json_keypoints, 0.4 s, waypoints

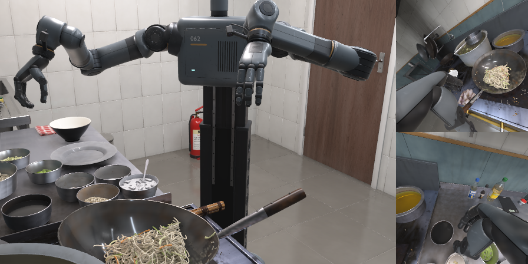R 529 -453 348, 21 37 -91, 37 -89 -28, 28, tips 18 25 123, 26 69 124, 6 72 124, -15 74 121. L 512 176 398, 0 0 -100, -100 0 0, 96, tips 17 13 122, 29 -106 123, 6 -107 125, -18 -107 121. Camera 1516 314 636, -91 -25 -32, -26 97 -1
{"right": {"points": [503.6, -497.6, 456.9, 519.8, -431.8, 355.0, 537.5, -474.6, 341.5], "thumb": [17.6, 25.5, 122.8], "index": [25.5, 69.0, 124.2], "middle": [5.6, 71.5, 124.2], "ring": [-15.0, 73.8, 121.2]}, "left": {"points": [511.6, 176.6, 518.1, 454.2, 176.2, 397.8, 570.2, 176.1, 398.3], "thumb": [16.9, 12.6, 122.0], "index": [29.1, -106.0, 123.5], "middle": [5.6, -106.9, 124.6], "ring": [-18.0, -107.0, 121.0]}}

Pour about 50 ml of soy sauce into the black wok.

{"right": {"points": [505.6, -524.0, 376.8, 564.8, -461.1, 288.8, 562.0, -513.3, 267.7], "thumb": [16.4, 20.5, 123.1], "index": [25.7, 73.3, 124.2], "middle": [5.6, 73.6, 124.5], "ring": [-15.3, 73.6, 121.3]}, "left": {"points": [484.3, 229.8, 517.9, 426.3, 229.8, 397.9, 542.3, 229.9, 397.9]}}
